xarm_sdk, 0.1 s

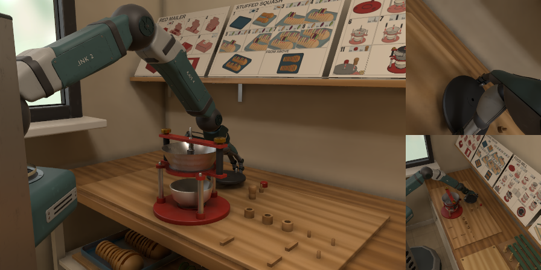R 620 -393 39, 0 0 -100, 81 -59 0, 96, tips 17 -22 117, 21 115 119, 4 115 120. Base. Camera -472 -366 382, 98 4 -18, 4 -100 0
arm.set_servo_cartesian([620.3, -392.9, 38.5, -179.8, 0.0, 53.7])
arm.set_gripper_position(850)
arm.move_thumb(16.6, -21.8, 117.3)
arm.move_index(21.1, 115.4, 119.2)
arm.move_middle(3.8, 115.5, 120.0)
base.move(0.0, 0.0, 0.0)

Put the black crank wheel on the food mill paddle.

arm.set_servo_cartesian([620.3, -393.0, 76.4, -179.7, 0.0, 53.7])
arm.move_thumb(15.6, -14.1, 119.7)
arm.move_index(20.2, 103.2, 123.5)
arm.move_middle(4.1, 110.7, 121.0)
